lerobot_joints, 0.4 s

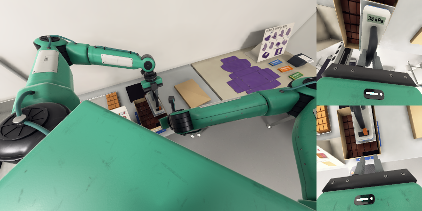R joints 86 7 -112 128 -137 70 -96, 354 100 209, 31 36 -88, 75 -66 0, 26. L joints 82 58 -99 117 101 -71 103, 448 218 219, -24 -29 -93, 75 -66 1, 18. Torso joints 818. Base. Camera 118 33 744, 47 23 -85, 44 -90 0
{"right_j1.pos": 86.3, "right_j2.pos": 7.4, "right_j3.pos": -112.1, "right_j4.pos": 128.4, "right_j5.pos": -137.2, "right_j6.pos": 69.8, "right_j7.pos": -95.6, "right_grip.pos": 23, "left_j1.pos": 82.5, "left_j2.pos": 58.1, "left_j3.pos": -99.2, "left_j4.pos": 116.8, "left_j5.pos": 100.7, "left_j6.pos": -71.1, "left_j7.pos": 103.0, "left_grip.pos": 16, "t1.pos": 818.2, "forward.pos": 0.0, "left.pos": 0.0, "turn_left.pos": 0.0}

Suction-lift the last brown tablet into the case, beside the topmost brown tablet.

{"right_j1.pos": 86.4, "right_j2.pos": 8.3, "right_j3.pos": -112.3, "right_j4.pos": 128.5, "right_j5.pos": -137.3, "right_j6.pos": 69.2, "right_j7.pos": -96.1, "right_grip.pos": 23, "left_j1.pos": 82.6, "left_j2.pos": 56.5, "left_j3.pos": -99.1, "left_j4.pos": 117.3, "left_j5.pos": 100.4, "left_j6.pos": -71.4, "left_j7.pos": 105.5, "left_grip.pos": 0, "t1.pos": 818.1, "forward.pos": 0.0, "left.pos": 0.0, "turn_left.pos": 0.0}
